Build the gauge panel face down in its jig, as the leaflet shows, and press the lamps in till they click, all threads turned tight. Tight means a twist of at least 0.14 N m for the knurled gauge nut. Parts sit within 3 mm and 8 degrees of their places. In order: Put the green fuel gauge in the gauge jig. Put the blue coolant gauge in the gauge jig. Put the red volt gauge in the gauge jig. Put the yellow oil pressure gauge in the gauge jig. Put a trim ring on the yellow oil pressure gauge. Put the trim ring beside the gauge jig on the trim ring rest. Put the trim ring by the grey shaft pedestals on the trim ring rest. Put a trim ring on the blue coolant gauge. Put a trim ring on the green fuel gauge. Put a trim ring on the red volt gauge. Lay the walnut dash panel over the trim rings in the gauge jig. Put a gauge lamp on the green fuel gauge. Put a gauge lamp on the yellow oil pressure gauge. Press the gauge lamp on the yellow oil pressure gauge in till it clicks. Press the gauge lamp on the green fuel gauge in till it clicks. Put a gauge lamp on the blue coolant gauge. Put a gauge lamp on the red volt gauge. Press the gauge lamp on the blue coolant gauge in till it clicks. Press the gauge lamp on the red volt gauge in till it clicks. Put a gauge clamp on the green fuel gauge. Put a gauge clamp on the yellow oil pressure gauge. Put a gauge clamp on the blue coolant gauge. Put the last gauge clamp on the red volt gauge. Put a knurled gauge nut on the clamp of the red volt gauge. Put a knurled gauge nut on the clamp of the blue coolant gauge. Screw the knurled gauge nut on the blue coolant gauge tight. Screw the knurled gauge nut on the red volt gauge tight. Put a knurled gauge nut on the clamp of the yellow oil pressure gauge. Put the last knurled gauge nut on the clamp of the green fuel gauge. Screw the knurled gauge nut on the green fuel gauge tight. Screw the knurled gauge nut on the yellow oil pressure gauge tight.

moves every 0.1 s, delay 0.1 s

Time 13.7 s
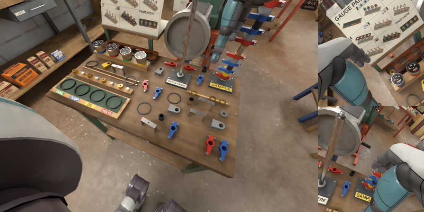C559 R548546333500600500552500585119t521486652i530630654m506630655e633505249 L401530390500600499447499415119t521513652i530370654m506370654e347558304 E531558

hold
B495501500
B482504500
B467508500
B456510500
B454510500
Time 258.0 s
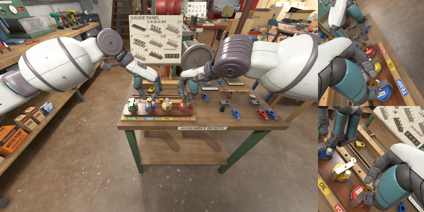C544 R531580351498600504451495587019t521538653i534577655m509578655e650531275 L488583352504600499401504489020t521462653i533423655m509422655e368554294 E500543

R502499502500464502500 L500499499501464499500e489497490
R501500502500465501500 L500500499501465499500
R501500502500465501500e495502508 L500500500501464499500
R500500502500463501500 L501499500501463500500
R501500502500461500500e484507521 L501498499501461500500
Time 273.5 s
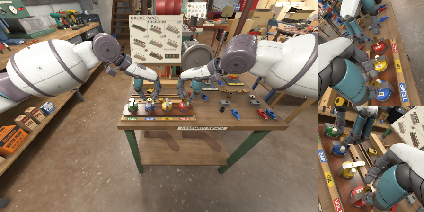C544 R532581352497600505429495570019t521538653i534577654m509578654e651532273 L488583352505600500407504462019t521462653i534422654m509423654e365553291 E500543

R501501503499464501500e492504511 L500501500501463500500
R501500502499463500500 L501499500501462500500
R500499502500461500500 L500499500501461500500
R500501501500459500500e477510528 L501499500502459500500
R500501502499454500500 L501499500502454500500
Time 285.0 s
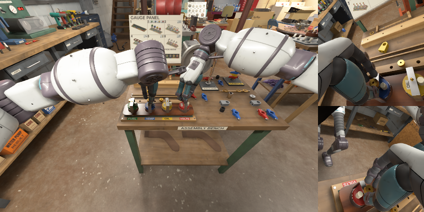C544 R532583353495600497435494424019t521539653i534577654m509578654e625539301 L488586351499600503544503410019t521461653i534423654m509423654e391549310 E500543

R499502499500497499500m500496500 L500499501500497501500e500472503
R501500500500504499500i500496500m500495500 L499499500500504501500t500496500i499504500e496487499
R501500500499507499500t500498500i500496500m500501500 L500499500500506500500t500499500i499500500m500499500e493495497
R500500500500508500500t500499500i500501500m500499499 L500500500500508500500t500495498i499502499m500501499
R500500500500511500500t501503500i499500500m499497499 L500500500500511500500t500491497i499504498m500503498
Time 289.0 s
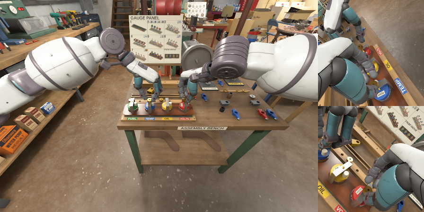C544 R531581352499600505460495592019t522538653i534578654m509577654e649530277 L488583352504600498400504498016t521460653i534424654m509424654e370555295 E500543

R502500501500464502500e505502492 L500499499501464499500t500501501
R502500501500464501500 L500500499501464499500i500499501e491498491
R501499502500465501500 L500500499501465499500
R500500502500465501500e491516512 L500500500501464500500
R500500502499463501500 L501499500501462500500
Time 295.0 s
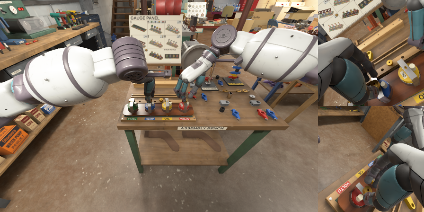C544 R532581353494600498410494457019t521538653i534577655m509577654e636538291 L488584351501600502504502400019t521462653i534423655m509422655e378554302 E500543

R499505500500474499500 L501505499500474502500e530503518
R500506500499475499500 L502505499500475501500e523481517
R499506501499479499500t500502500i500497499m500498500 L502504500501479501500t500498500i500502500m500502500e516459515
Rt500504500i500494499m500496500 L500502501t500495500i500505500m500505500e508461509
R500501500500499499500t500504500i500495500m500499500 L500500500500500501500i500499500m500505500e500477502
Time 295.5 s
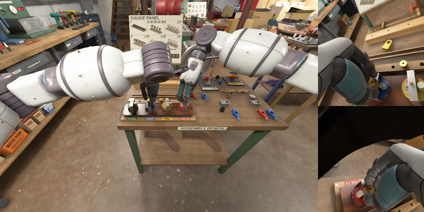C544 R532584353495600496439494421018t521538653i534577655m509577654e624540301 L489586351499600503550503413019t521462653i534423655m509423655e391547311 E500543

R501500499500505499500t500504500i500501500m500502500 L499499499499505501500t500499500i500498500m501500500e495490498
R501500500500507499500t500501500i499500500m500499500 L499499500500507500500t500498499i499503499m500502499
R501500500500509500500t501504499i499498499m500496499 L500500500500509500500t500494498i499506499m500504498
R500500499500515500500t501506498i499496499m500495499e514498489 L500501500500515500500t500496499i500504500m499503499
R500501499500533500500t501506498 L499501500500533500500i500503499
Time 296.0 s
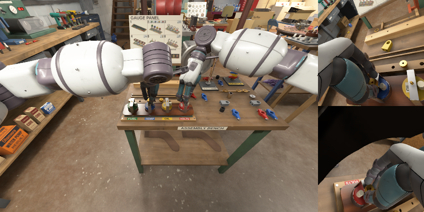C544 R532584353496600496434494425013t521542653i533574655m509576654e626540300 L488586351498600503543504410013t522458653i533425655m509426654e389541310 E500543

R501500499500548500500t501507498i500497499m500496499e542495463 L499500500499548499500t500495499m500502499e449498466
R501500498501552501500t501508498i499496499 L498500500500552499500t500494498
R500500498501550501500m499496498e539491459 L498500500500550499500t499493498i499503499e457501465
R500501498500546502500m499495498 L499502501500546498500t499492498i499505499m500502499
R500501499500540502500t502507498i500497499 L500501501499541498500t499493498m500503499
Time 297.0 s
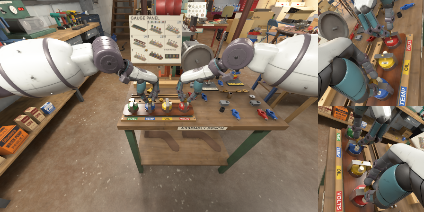C544 R532583352496600502417495556010t520543653i533572654m509574654e651531274 L488586352503600502417504445010t523457653i534426655m508428654e361541289 E500543

R499502499501535500500t503504499 L502503500499535499500t497492497e514525511
R499502500500537500500t503506499i500497500m500496499 L502502500498537500500t495493498m501500500e525543517
R498502500500539499500 L501503499498540500500t494495499i499504499m501498501e534548521
R499503501500542499500 L502503499498543500500
R499503501500547499500 L502503498499548501500t497497499m501495502
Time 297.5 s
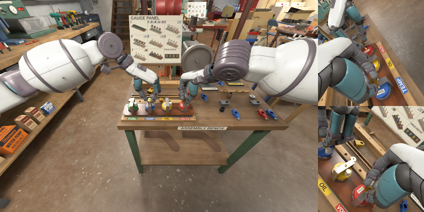C544 R531583352497600505467495594009t519542653i534571655m509573655e649533277 L488585352506600499400506506008t522457652i534425655m508431652e370555295 E500543

R499503501500550499500t504505498i500500499m500498499 L503503498499550501500t498497499i500504499m501495502
R499503501500543498500t501501500i500499500m500501500 L502503499498543501500t501498500i500501500m500500501
R499503501499532498500t499499500i500501500e466500531 L501503499498533502500t502499500i500498501m500501500
R499502500499522498500t500498500m500502500 L501502499499523502500t502499500i500498500
R500502500499515498500i500502500e482492515 L501502499500516502500t501500500i500498500m500500499
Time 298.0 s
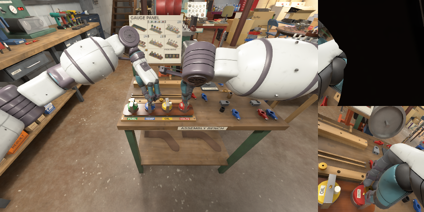C544 R531583352500600505540495591009t518542653i534569654m509573654e632534295 L488586352505600495431507572011t521459653i533425655m508430653e390558308 E500543

R500502500500508498500t501499500i500503500m500502500 L500502499500508501500t500500499i500498499m500499499
Rt501497500i500505500m500503500 L500502499t499500499i500497500m500498500
Rt501495500i500506500m500504500 L500502499499500501500m500497500
Ri500505501
R500500500499496500500t501498500i500504500 L500500499500497501500t500500499i500498500m500497500
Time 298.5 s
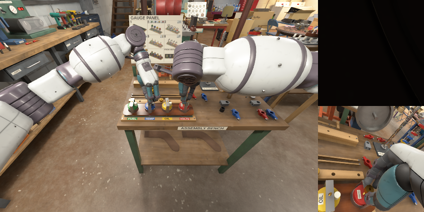C544 R531584352502600505553494585018t519538653i534575654m509577654e628532299 L488586352504600494442507581015t522461653i533422655m508429652e395558311 E500543

R500495499499477500500t502498500i500505500m500503500e522495481 L500495499500481501500t499504500i500497500m500493501e481497491
R501490499499457500500e541494462 L499490499500463500500t499505500m500493502e464497481
R503490498500449501500e547498453 L499490498500455500500m501494502e456498474
R503494498500449502500t501500500e542503454 L499495498500456499500t500501501e459500473
R502499499500453502500e534500460 L499500499500460499500e463499474
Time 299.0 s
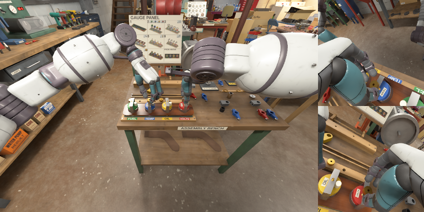C544 R531581352501600504497496600027t521534653i534581654m509581654e644530283 L488583352503600496410505543026t521466653i533419655m509420654e379557302 E500543

R502500501501458502500 L499501501501464499500m500499500
R501499502501462502500e518500477 L499500500501467499500
R502500501500463502500 L500499499501468499500
R502499501500464502500 L500498499501469499500
R501500502500465502500 L500500500501469499500e484491487
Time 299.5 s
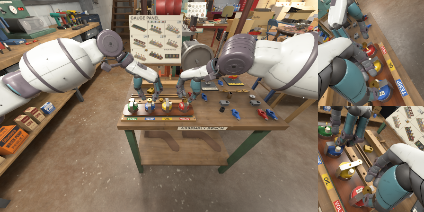C544 R532581352497600503431495572027t521534653i534582654m509581654e651531273 L488583352504600498402504483027t521465653i533419655m509419654e367554293 E500543

R501500502500465501500 L500500500501469500500
R500500502499464501500 L500502499501469500500e495506494
R500501501499462501500 L500505499501468500500e503526497
R500500502499461501500 L500508500501467499500e511540500
R500500502500457500500 L500506501501474499500e514534502
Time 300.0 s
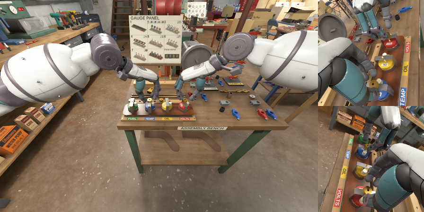C544 R532581352495600501403495523027t521534653i534582654m509581654e648535278 L488584351504600501422503437027t521465653i533419655m509419654e365557290 E500543

R499500502500451500500
R499502502499446500500e457506544 L500500500501497501500
R498508502499442499500
R498510502501451499500 L500502500499500500500
R498509500503473499500e478502517 L499504501496500499500
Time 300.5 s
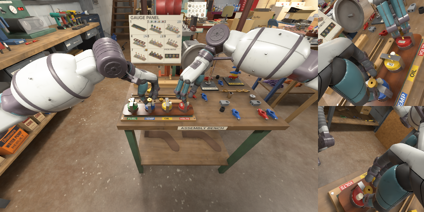C544 R532582353494600497428494431027t521535653i534582654m509581654e627541299 L488585351503600502439504421027t521465653i533419655m509419654e368565290 E500543

R500505498504491499500e497497502 L500504500495500499500
R501502498 L501502500
R501503499501500500500 L501502500
L500502501
L500502500499500500500m500499501
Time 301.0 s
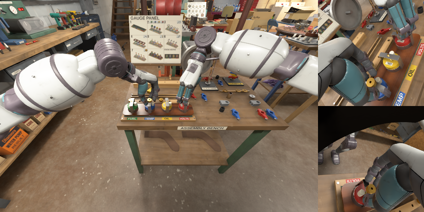C544 R532585353495600500438497421027t521535653i534582654m509581654e626541300 L488587351504600498439501421026t521465653i533419655m509420654e368566291 E500543

hold
Ri499499501
Rt500503500m500497500 Lt500496500i500504500m500502501
Rt500505500i500496500m500495500 Lt500494500i500506500m500504501
Ri500494500 Li500506500m500504500
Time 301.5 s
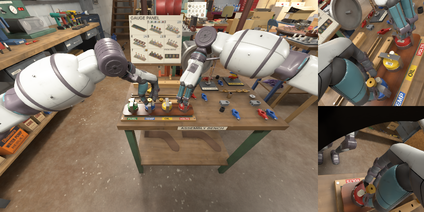C544 R532585353495600500438497421024t521536653i533581655m509580654e626541300 L488587351504600497439500421023t522463653i534421655m509420654e368566291 E500543

Rt500504500i500494500m500495500 Lt500495500i500506500m500505500
Rt500504500i500494500m500495500 Lt500495500i500506500m500505500
R500502501t500504500i500493499m501500500 Lt500500499i500506500
Rt500499500i500493500m500501500 Lt501491497i499504498m500503498
Ri500494500 Lt502481493i498508496m500507496
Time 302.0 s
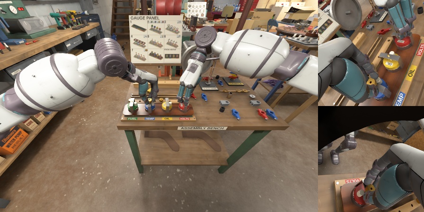C544 R532585353495600500438497421014t521540654i534573655m509576655e626541300 L488587351504600497439501421013t521460654i534428656m509425655e369566291 E500543

Rt501509498i499496499m499494498 Lt503472490i498511495m499511495
Rt502521494i498492496m499489496
Rt503529489i497488494m499486494 Lt503475491i498512496
Rt503527490
Ri497487495 L499501501500501500500
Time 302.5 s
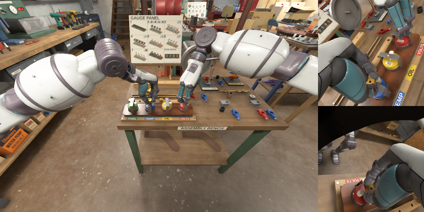C544 R532585353495600500438497421009t522543653i534571654m508574654e626541300 L488587351504600497439500421009t521457653i534429654m508426653e368566291 E500543

R500500500500501500500 L499500501
R500500500500502500500t502526490 L500499501500502500500
R500500500500503500500 L500499501500502500500
R500500500500503500500 L500500501500503500500
R500500500500504500500 L500500501500504500500
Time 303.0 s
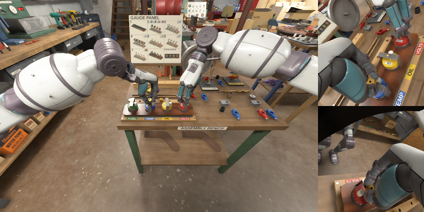C544 R532585353495600500435497424009t521543653i534571654m508574654e627541299 L488587351504600497436500424009t521457653i534429654m508426654e368566290 E500543

R500500500500505500500 L500500500499505500500
R500500500500506500500 L500500500499506500500
R499500500500510500500 L500500501500510500500
R499500500500516500500 L500500501500516500500
R500500499501521500500e518496485 L500500500500521500500
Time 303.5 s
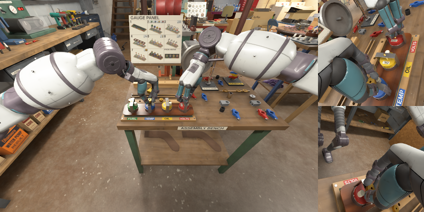C544 R532585353496600501426497433009t520543653i534571654m508574654e629541297 L488587351504600496426500432009t523457653i534429655m508427653e368566290 E500543

R500500499501523500500 L500500500500524500500
R499500500500524501500 L501500500499524500500
R499500500500524501500 L501500500499524500500
R500500500500524501500t508525491e517496482 L501500500499524499500t498476491i497513495m500508497
R499499500500524500500 L501500500499524499500
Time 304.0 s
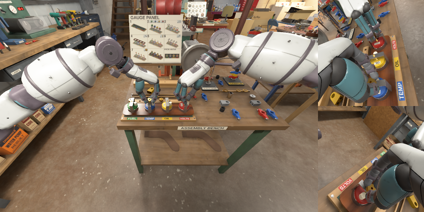C544 R532585352497600502404498473008t518543652i534569654m508575654e640539287 L488587352503600495404501472008t525457653i534428655m508428653e371567293 E500543

R499499501501524500500 L501500500500524500500
R500500500501524501500 L501500499500524501500
R500500500501521501500e512493486 L501500499499522501500t495476491m501506497
R500499501500515500500t509526491m499486494 L501500499499516500500
R500499501500510500500 L501500499499511500500t492476491i497514494
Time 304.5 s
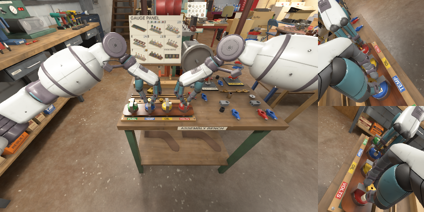C544 R532585352498600503400498510008t517543652i534569654m508575654e646536280 L488587352502600494400502509007t528456653i534428655m508430653e378568298 E500543

R500499501500509500500 L501500498500508501500
R500500500500498500500 L500500500500498500500t496476490i497512495m500507496
Rt511526491m500486494
hold
hold
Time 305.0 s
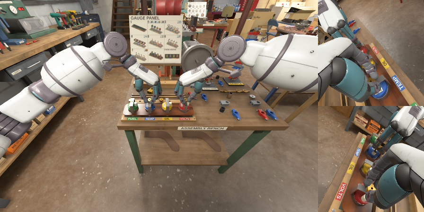C544 R532585352498600503401498511008t518543653i534569654m509574654e646537280 L488587352502600494401503511007t529455652i534428654m507428653e378568298 E500543

hold
R500499500501508500500
R500499500502514500500
R500499500502511501500
R500500500500498500500t512526490
hold
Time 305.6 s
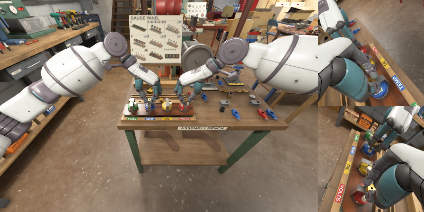C544 R532585352499600505403498523008t518543653i534569654m509575655e648536278 L488587352502600494401503511007t529455652i534428654m507428653e378568298 E500543

L500500500
hold
Lt495478491m501509496
Rt509520493i498491496m499489495 Lt496483494i498509497m501507497
Rt503507498i499497499m500496498 Lt499494498i499503499m500502499
Rt500499500i500501500m500501500 Lt500500499i500499500m499500500
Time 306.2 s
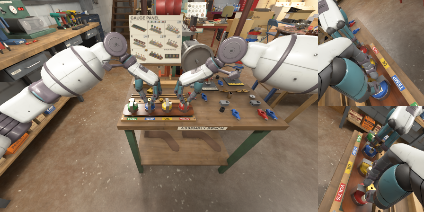C544 R532585352499600504402498518009t518543653i534569654m508575655e647537279 L488587352502600494401503511007t529455652i534428654m508428653e378568298 E500543

Lt499500500m499499500
Rt501500500i500501500 Lt499500500m500499500
Rt501500500i500501500m500501500 Lt499500500i500499500m500499500
Rt501498500i500503500m500503500 Lt499502500i500497500m500497500
Rt502494500i500509500m500507500 Lt497507500i500492500m501493500
Rt503493500i500511500 Lt494508500i499492500m502491501
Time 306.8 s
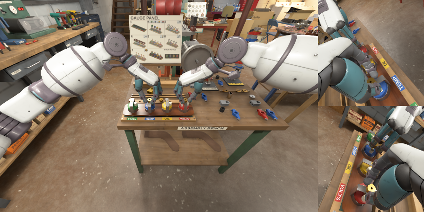C544 R531585352499600504402498518016t518540653i534573654m509578655e647536279 L488587352502600494401503511014t529459653i535424654m507425653e378568298 E500543

Rt502496500i499508500m500503499 Lt494506500i499496500m502495501
Rt502499500i499502500m500499499 Lt496502500m501499501
hold
Rm500499500 Lt499500500
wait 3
R498491502i500501500 L499489501500499500500t499501500
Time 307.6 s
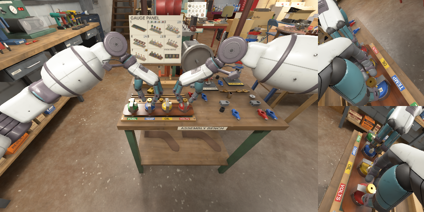C544 R531585352499600504402498518026t521535653i533581654m509581654e647536279 L488587352502600494401503511027t522465653i534419654m509419654e378568298 E500543

R494483505500501500500t501505499i500498500m500498500 L496479503500497500500t500496499i500502499m500503499
R482485514499503501500t500500501i501500500m500499500 L486479509501489499500t499500500i500501500m500501500
R470494522499505502500t500503500i500499500m500499500e476495527 L475488515501480499500t500498500i500501500m500501500
R461499528499506502500t500498500m500501500e473495530 L468496520501475499500t500491498i499504499m500504498
R460499530499507502500t500499500e469496531 L467499522502474499500t501483496i499508498m500508497
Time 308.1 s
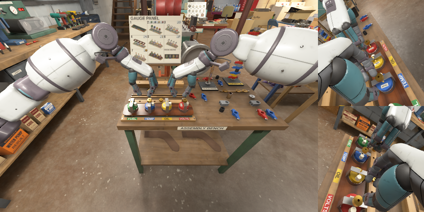C544 R523580359497600503403497523023t522537653i534581654m509580654e642535285 L481580357504600495400503491023t522464652i534420654m509420654e374565296 E500543

R463503529499507502500e469500529 L468501521502474500500t500502501i500499501m500499501
R466506526500506502500e473501524 L468500521502474500500t499509502m500495502
R474515519501504501500 L470505519502475499500t499511503i501495501
R482521514501503501500 L473509518503477499500
R490526508 L480518513502483500500i500499500e486501484
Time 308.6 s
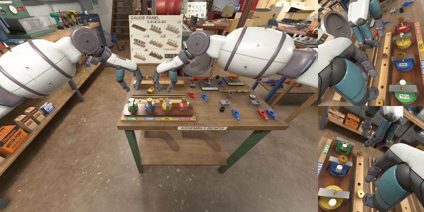C544 R505585372495600501406495533025t521535653i533580654m509581654e626536300 L463581369505600500417505444025t521464653i534420654m509419654e360563283 E500543

R496527504 L488526508501489500500e490503487
R498523501 L495530504501494500500e495509490
R499518500500501500500 L497530502
R500510500 L499526500
L500520500
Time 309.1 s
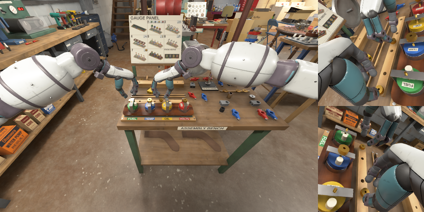C544 R503596373495600502406494535025t521535653i533580654m509581654e625540301 L459596371505600502424505436025t521465653i534419655m509419654e357567278 E500543

L501511500
hold
hold
R500507500500499500500 L499506499500499500500
R500513500 L498511499
R500516500 L499513499
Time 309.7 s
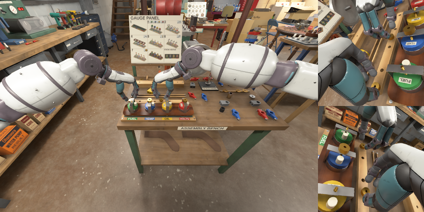C544 R503597373495600502406494534025t521535653i533580654m509581654e625542301 L459600371505600502424505435025t521465653i534419655m509419654e357569277 E500543

R500512500501500500500t500502500m500499500 L500510500t500497500i500502500m500501500
R500507500t500505500i500496500m500496500 L500506500t500494500i500505500m500505500
Li500505500
Rt500505500i500496500m500496500 L500501500t500495500i500505500m500505500
Rt500505500i500496500m500496500 Lt500498500i500505500m500502500
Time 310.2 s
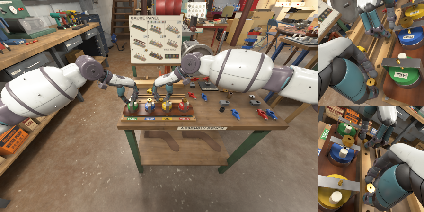C544 R503601373495600502406494534019t521538653i533577654m509578654e625544301 L459604371505600502424505435017t521460653i534423655m509423654e357570276 E500543

Rt500505500i500496500m500496500 Lt500500499i500505500m500499500
Rt500505499i500496500m500496500 Lt500497499i500501499m500501499
Rt500503499i500500499m501500500 Lt501493498i500501499m500503499
Rt500506498i500499499m500499499 Lt501492498i499502499m500504499
Rt501510497i499497499m500497498
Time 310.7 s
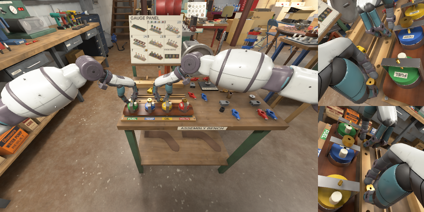C544 R503601373495600502406494534013t521541654i534574655m509574655e625544301 L459604371505600502424505435014t521459653i534427654m509424654e357570276 E500543

R500500500 L500498500i499503499
R500491500i499496499e501493500 L500489500
R500479500e501488500 L500477500
R500465498e501483500 L500463499500499500500
R502458494500498500500e504482498 L501455496500496500500
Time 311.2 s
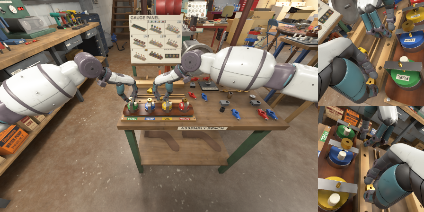C544 R503596373494600502406494534012t522543653i533574654m509575654e625540300 L459598370505600502424505435012t522458653i533427654m509424655e357567277 E500543

R506462481500495500500e511485492 L505462487500488500500
R511471469500493500500e518490486 L508474478500480500500
R513484462500491500500e522496482 L510486472500476500500t499493498m500504498
R513495461499491500500e521501482 L511495470500474500500t499492498i500504499
R510500470499492500500e514502487 L511499472500475500500t500491498m500505498
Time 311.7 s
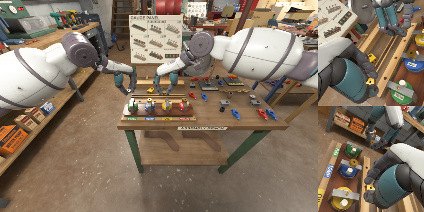C544 R508581360494600503403494523012t522543653i533574654m509575654e633535294 L462583361504600503446505416012t522458653i533427654m509424654e355562277 E500543

R507501481499495500500 L510501476500478500500i499504499
R504501491499497500500 L507501482499484500500
L504501488499489501500
L502500494
R499500500
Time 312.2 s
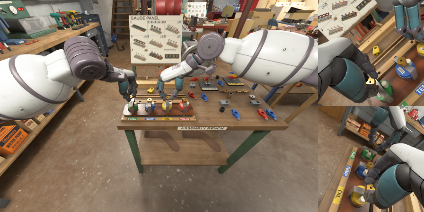C544 R511581352494600502402494517012t522543653i533574654m509575654e636536291 L466583352503600504474505404012t521458653i533427654m509424654e357563279 E500543

L501500500500500500500
hold
L500500500
R500501500
R500503500 L501502500
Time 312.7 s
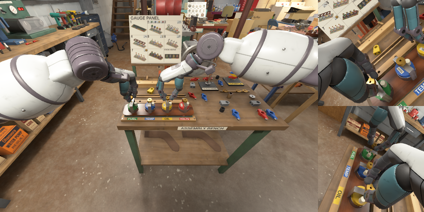C544 R510581352494600501402494517012t522543653i533574654m509575654e636536291 L466583351502600504475504403012t521458653i533427654m509424654e357563280 E500543

R500505500 L502505500
R500505500 L502506500e501498501
R500505500 L501506500e500498500
R500505499 L500505500
R500504499 L500504500
